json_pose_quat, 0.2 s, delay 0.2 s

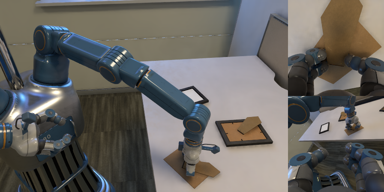R 404 -68 269, 29 87 -41, 79 -45 -41, 32, tips 0 -28 116, 15 27 117, -15 27 117. L 655 241 17, 2 0 -100, 52 -86 1, 31, tips 0 27 107, 15 -26 109, -15 -26 109. Camera 844 -246 712, -50 61 -61, 77 63 -1
{"right": {"position": [0.404, -0.068, 0.269], "rotation": [0.412, -0.774, -0.323, -0.356], "gripper": 0.032, "thumb": [0.000, -0.028, 0.116], "index": [0.015, 0.027, 0.117], "middle": [-0.015, 0.027, 0.117]}, "left": {"position": [0.655, 0.241, 0.017], "rotation": [0.004, 0.963, 0.268, 0.007], "gripper": 0.031, "thumb": [0.000, 0.027, 0.107], "index": [0.015, -0.026, 0.109], "middle": [-0.015, -0.026, 0.109]}}

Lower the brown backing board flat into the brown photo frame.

{"right": {"position": [0.405, -0.063, 0.267]}, "left": {"position": [0.654, 0.241, 0.033], "gripper": 0.016, "thumb": [0.000, 0.024, 0.106], "index": [0.015, -0.024, 0.108], "middle": [-0.015, -0.024, 0.108]}}
